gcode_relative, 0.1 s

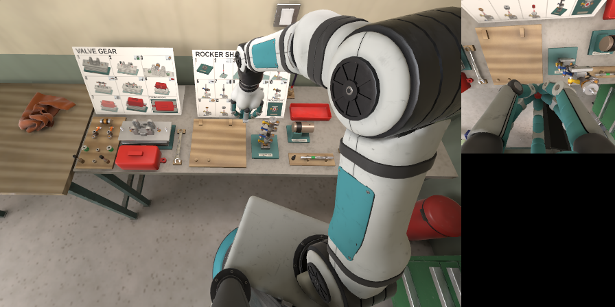R 455 331 1061, 0 1 -100, -59 -81 -1, 10, tips 0 -12 145, 11 -4 146, 8 10 145, -8 11 146, -13 -4 146. Base. Camera -1 212 1705, 41 16 -90, 36 -93 0

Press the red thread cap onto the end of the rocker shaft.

G91 G1 X6.4 Y-20.3 Z9.9 A-0.2 B-0.5 C-1.8 S0.0
